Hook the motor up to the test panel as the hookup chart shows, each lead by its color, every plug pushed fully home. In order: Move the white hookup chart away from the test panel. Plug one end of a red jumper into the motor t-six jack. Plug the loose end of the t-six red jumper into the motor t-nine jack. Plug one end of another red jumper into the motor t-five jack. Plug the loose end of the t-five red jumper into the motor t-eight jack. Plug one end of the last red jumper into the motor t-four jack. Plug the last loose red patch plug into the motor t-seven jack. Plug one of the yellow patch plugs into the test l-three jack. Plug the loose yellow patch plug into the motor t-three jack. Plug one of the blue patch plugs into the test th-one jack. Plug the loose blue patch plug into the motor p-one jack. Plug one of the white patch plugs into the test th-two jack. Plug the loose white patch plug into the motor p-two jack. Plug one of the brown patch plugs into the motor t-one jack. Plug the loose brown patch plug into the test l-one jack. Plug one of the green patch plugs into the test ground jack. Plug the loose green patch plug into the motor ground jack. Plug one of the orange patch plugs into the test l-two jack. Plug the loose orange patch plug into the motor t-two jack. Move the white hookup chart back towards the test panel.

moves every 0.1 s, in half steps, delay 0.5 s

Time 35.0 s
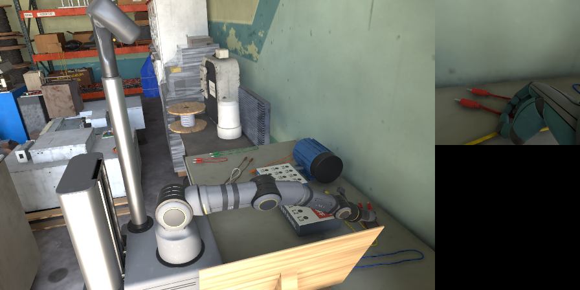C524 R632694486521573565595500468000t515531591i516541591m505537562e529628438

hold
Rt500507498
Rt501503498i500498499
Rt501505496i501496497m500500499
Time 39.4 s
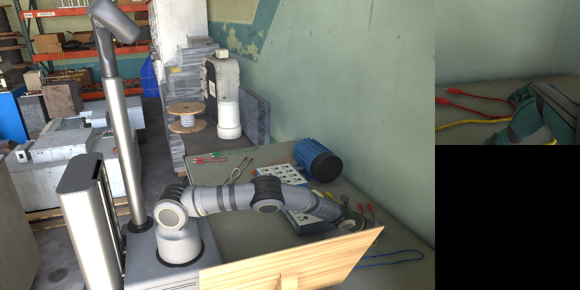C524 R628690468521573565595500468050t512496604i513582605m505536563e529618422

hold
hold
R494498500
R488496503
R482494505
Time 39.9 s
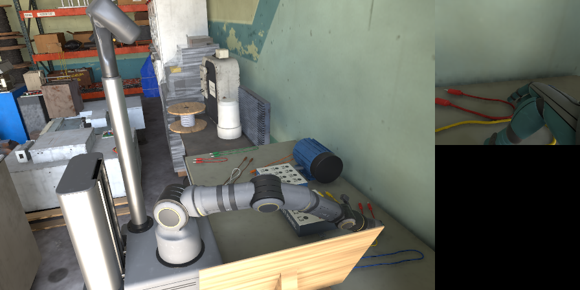C524 R628690468521573565595500468050t513497605i513581605m505536563e529618422

R476488507
R476472505
R476454501
R477440483
R476436465
R479446455
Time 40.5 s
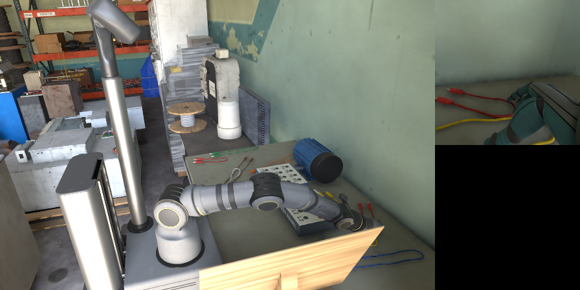C524 R626689469522573565595500468050t513497605i513581605m505536563e528615422

R481458455
R488474467
hold
hold
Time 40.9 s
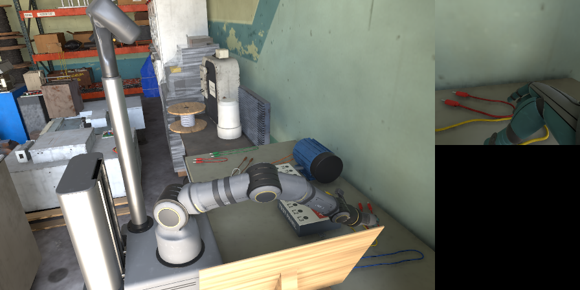C524 R623682468522573565595500468050t513497605i513581605m505536563e525607420

hold
hold
R504502500500502500500t500501499i500498498
R510506501500504500500t500505495i500492490
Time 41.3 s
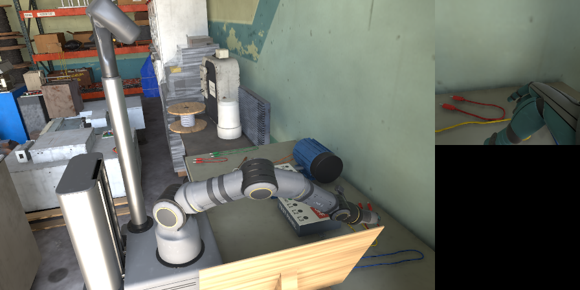C524 R620676462522573565595500468050t513497605i513581605m505536563e522602415

R520512503500508500500t500510489i500489486
R526516505500510500500t500511487i500490488
R532518504500512500500t500510490i501491494
R532520504500512500500t501510495i501490499
R534520506500514500500t501510498i501495500
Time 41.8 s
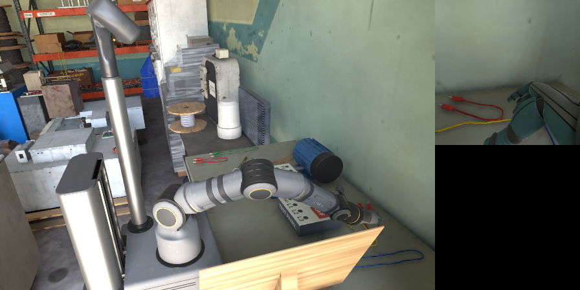C524 R621677462522573565595500468046t513499604i513577603m505536563e522603415

R534520506500514500500t501505499i501495500
R534522506500514498500
R534520506500514498500i500498500
R534520504500514498500t500501500
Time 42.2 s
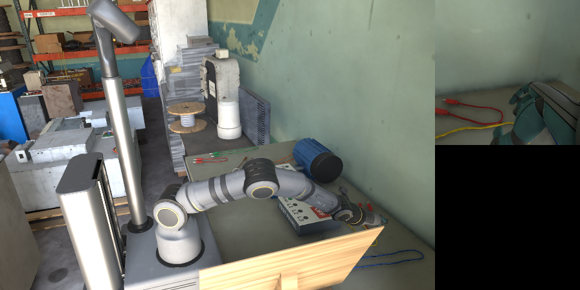C524 R625679462525573563593501463026t513512591i513564592m505536563e525605420

R534520506500514500500
R534522504500514500500t500499500i500499500
R532522506500512500500t500502499i501496498m500500499
R527522509t500502500i500500499
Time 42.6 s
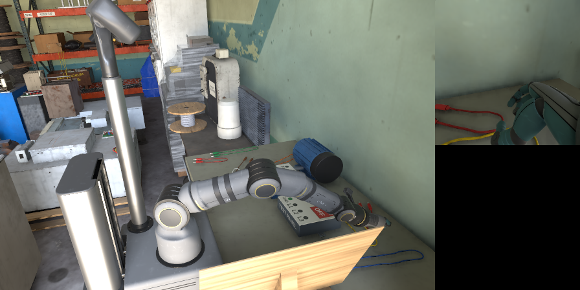C524 R630683463529573562590501456018t514517590i514559592m505536563e527610427

R521524511498506498500t500502500i500501500
R513528511
R509530510m500500501
R504532508500502500500
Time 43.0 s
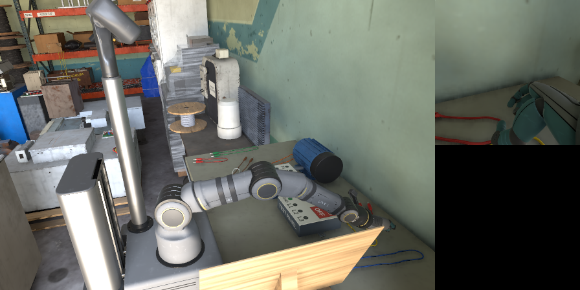C524 R636686464534573560587501450017t514518590i514558591m505536563e528616434

R504530504
R502526502
R502520500
hold
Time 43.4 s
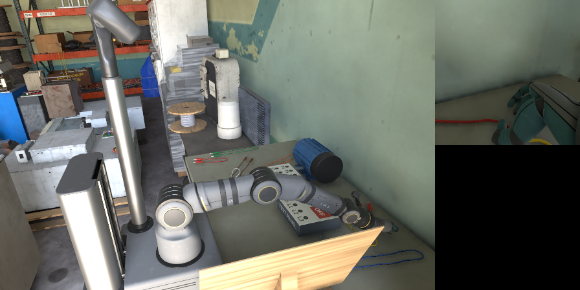C524 R638690465535573558585500448015t514520590i514559591m505536562e529623438

hold
R500506500
hold
hold
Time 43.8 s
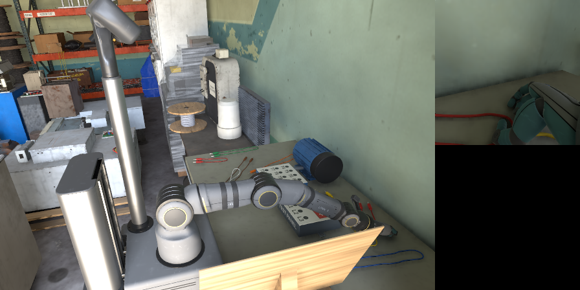C524 R639694466535573558585500448016t514520590i514559591m505536563e529627439

Rt500505500i500495500
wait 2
Ri501495501
hold
Rt499504499i500495500
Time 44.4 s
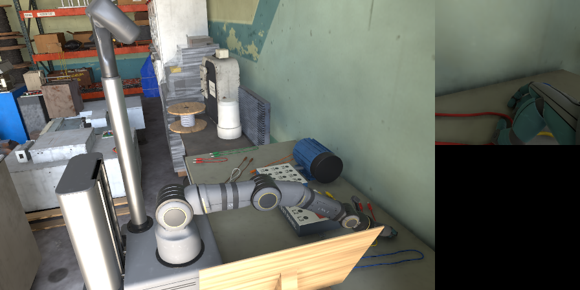C524 R639694466535573558585500448015t515519591i514558591m505536563e529628439

Ri500495500
Rt499504500i500495500
Rt499504500i500495500
Rt499504500i500495500
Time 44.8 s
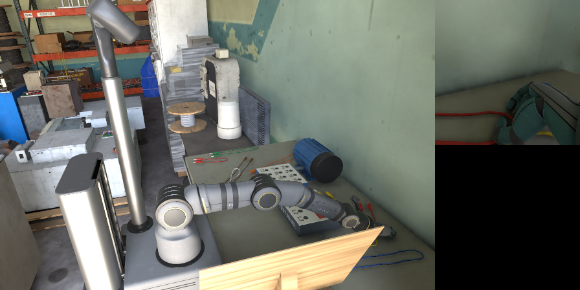C524 R639694466536573558585500448009t515522591i515552592m505536563e529628439

Rt499504500i500495500
Rt499504499i501495499
Rt499505500i501495499
Rt499506499i501495498
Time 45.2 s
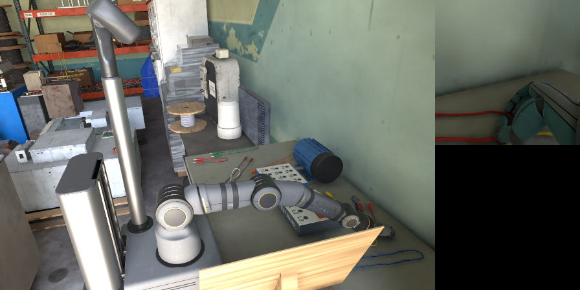C524 R639694466536573558585500448004t515525591i515547592m505536563e529628439

hold
Rt499501499i500499499
Rt499505498i501496498m500500499
Rt499508496i501493495m500500497
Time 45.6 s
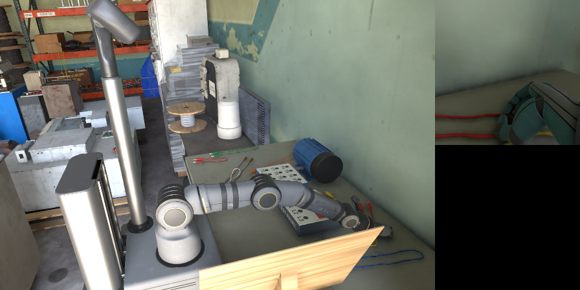C524 R639695466536573558585500448000t516527591i516542592m505536563e529628439

Rt500511495i502491494
Rm500500497
Rm500500497
hold
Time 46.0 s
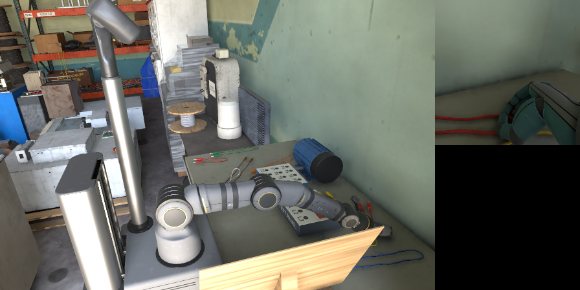C524 R639695466536573558585500448000t516528591i517541591m505536563e529628439

Rm500500497
hold
Rm500500497
hold
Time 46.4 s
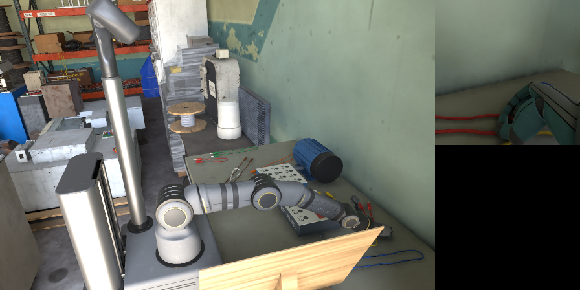C524 R639695466536573558585500448000t516528591i516540591m505537559e529628439

Rm500500498
R500500498m500501498
R500492498
R498482498
R494470496t500512494
R483460491t499509496i501493495m500500499
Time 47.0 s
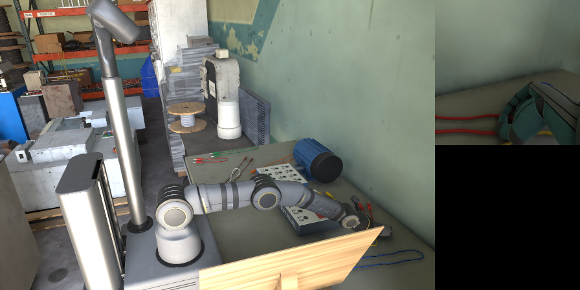C524 R639695466536573558585500448000t516528591i516540591m505537554e529628439

R471450482t499506497i501495497
R467454480
R473468485m500500501
hold
R494494496
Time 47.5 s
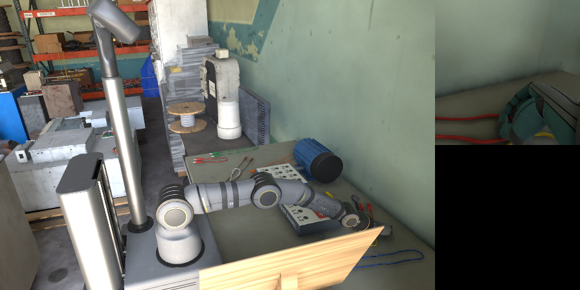C524 R638692466536573558585500448000t516529591i516540591m505538553e529624439

hold
hold
hold
R484494493500504500500
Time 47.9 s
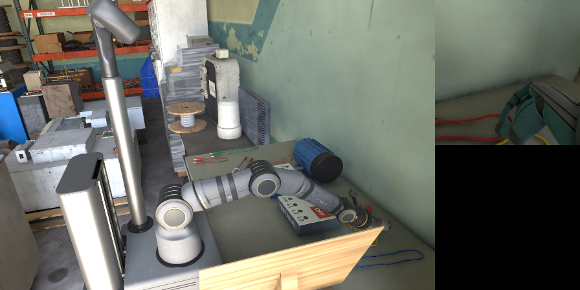C524 R634686463536573558585500447000t516529591i517540591m505538553e528614436

R465488484500508500500
R434480472500514500500
R412474459500522500500
R391476452500530500500t499507497e441398547
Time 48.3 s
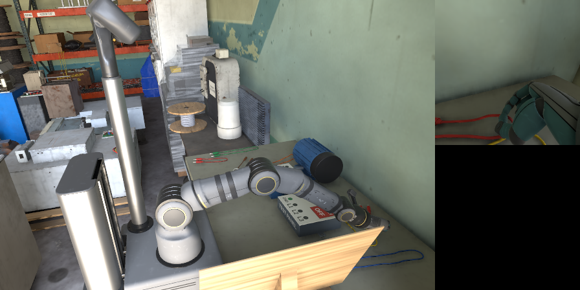C524 R634686463536573558585500448000t516529591i517540591m505538553e527613436

R379480447500540500500t499508496i501494495
R371488443500550500500i501493495m500500499
R368494441500558500500t500510495i502492494
R366498441500564500500i502491494
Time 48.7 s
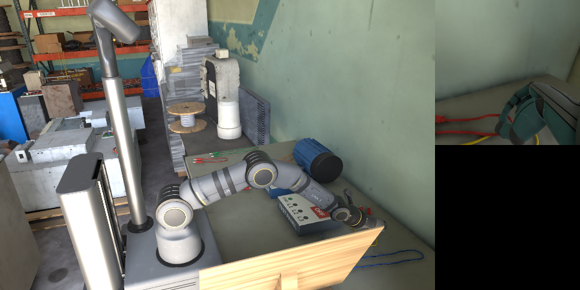C524 R627684460539573556582500443000t516529591i517540591m505538553e524604437

R366502441500566500500t500511494i502490493
R371508445498564500500
R375514451498562502500
R381522457498562502500
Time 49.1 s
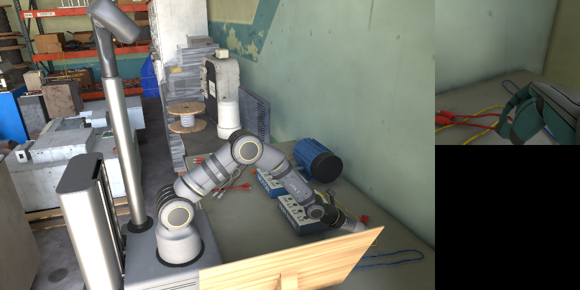C524 R608682453550573547568500426000t516529591i516541591m505538553e514591448

R386526460498560502500
R394530464498556500500
R402534469498550502500
R418538475498540502500e491516527
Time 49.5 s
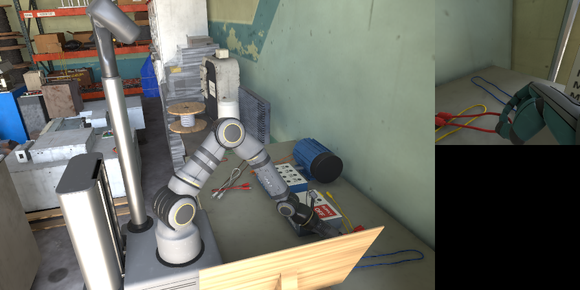C524 R589682444563573528541501409000t516529591i516540591m505538553e503586459

R435540480500530502500
R451536485500520500500
R465530488500514500500t500509496i502493495
R480520493t500506497i501495496
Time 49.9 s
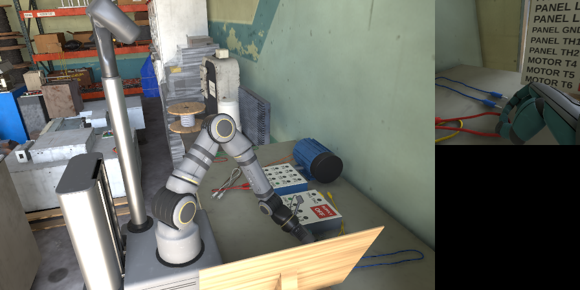C524 R573686438568573509513500401000t516529591i516540592m505538553e498586465

hold
R496504498
Rm500500501
hold
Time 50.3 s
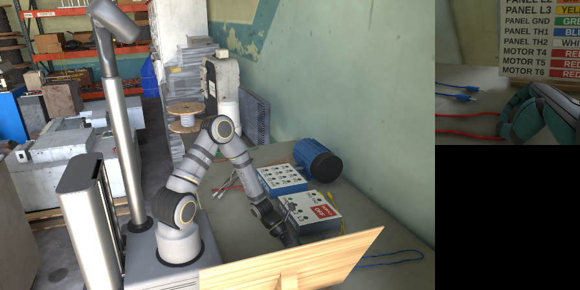C524 R564692436568573500499500400000t516529591i516540592m505538553e498589468

hold
Rt500506498i501495497
R500498500t499499505i499503505m500500502
R500496500t499482512i496523513m500498504
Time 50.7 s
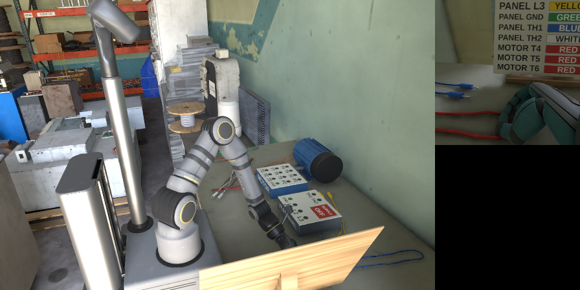C524 R563693435568573498497500400000t516529591i516541592m505538553e498590469

Rt499472513i496537513m500500505
R502494498t499472508i497533508m500500504
R502500498t498478502i499531502m500500505
R504502496t498488499i499530497m500500504
R502500496t498495500i498524495
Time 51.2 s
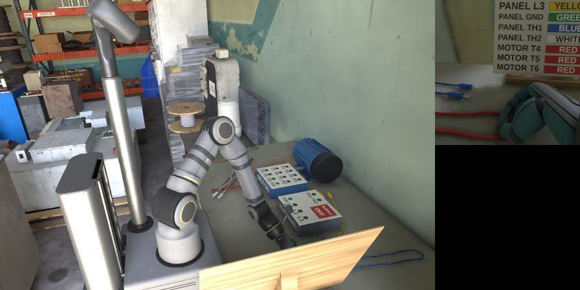C524 R563693435568573498497500400002t515527596i515546597m506537555e498590469

R502496498i499515496
Ri499497501
R500496498t498500500i500490503
R500496498t499501500i500488503
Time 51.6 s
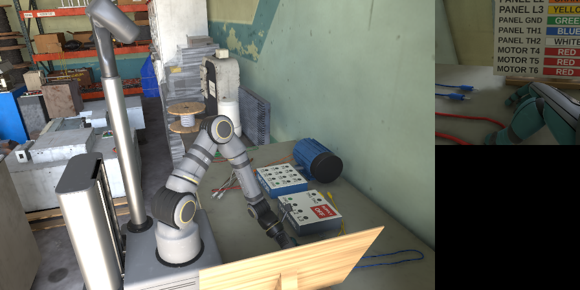C524 R563692435568573498497500400048t515498604i514581605m506536561e497589468

Rt500501500
hold
hold
hold
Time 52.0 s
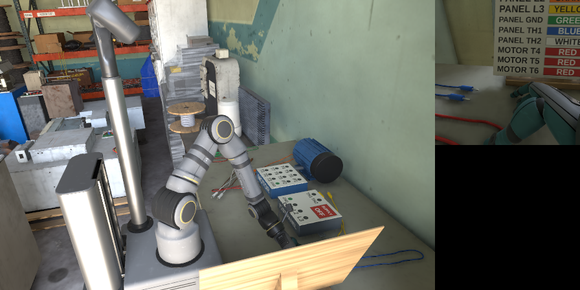C524 R563691435568573498497500400054t512496605i512588604m506537562e497588468

R502498504
R503496510
R501494518
R501490524
R499474524
R495458522
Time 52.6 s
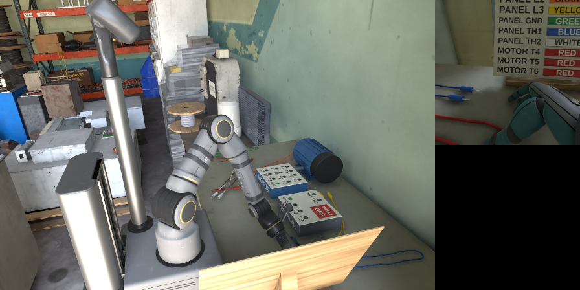C524 R563691435568573498497500400050t512497604i513582605m506537562e497588468

R479444517
R463440510
R452448505
R454460503
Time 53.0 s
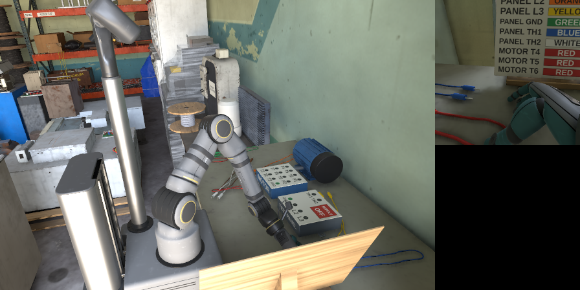C524 R563690438568573498497500400050t512497604i513582605m506537562e496587467

R466476500
hold
hold
hold
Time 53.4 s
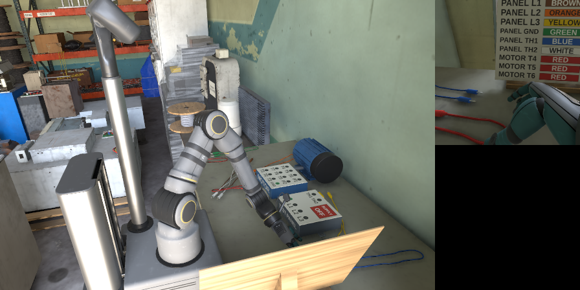C524 R560682441568573498497500400050t512497604i513582605m506537562e490579462

hold
R502490498t500501499i500499499
R504478498
R510452497
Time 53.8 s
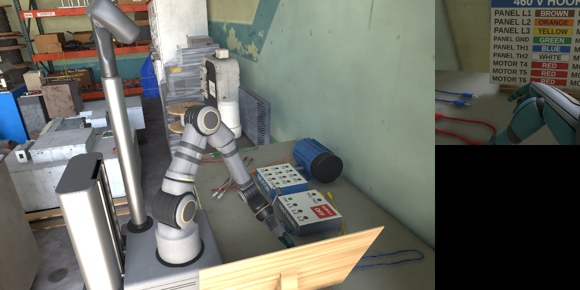C524 R554678441568573499498500400050t512497604i513582605m506537562e487576459

R522428497500500502500
R546406495500496504500
R572398494500490508500
R606408490499476514500
R632430489499462516500
